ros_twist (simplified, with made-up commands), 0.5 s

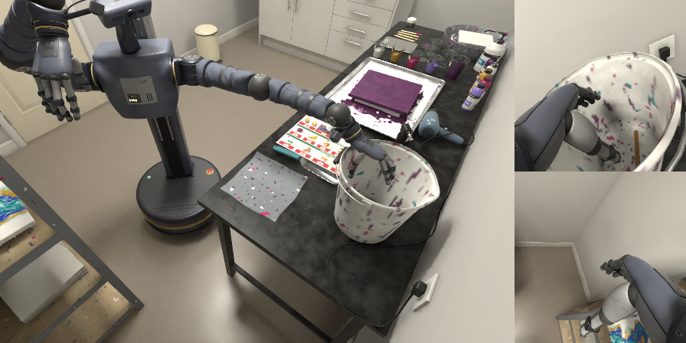R 554 3 502, 0 0 -100, 100 0 0, 96, tips 15 -12 123, 21 106 124, 4 106 125, -13 107 122, -28 104 102. L 646 774 215, 33 9 -94, -52 -82 -26, 96, tips 15 9 124, 21 -102 125, 4 -103 125, -12 -103 122, -28 -101 104. Camera 1177 351 898, -66 8 -75, 12 99 0

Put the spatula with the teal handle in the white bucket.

right_twist: {linear: {x: 0.000, y: 0.000, z: 0.000}, angular: {x: 0.00, y: 0.00, z: 0.00}}
right_gripper: {position: 0.096}
right_thumb: {thumb_x: 0.000, thumb_y: 0.000, thumb_z: 0.000}
right_index: {index_x: 0.000, index_y: 0.000, index_z: 0.000}
right_middle: {middle_x: 0.000, middle_y: 0.000, middle_z: 0.000}
right_ring: {ring_x: 0.000, ring_y: 0.000, ring_z: 0.000}
right_little: {little_x: 0.000, little_y: 0.000, little_z: 0.000}
left_twist: {linear: {x: -0.042, y: 0.005, z: 0.172}, angular: {x: 0.34, y: 0.02, z: -0.53}}
left_gripper: {position: 0.056}
left_thumb: {thumb_x: -0.002, thumb_y: -0.027, thumb_z: 0.001}
left_index: {index_x: 0.000, index_y: 0.030, index_z: 0.001}
left_middle: {middle_x: 0.000, middle_y: 0.029, middle_z: 0.000}
left_ring: {ring_x: 0.000, ring_y: 0.029, ring_z: 0.000}
left_little: {little_x: 0.000, little_y: 0.020, little_z: 0.004}
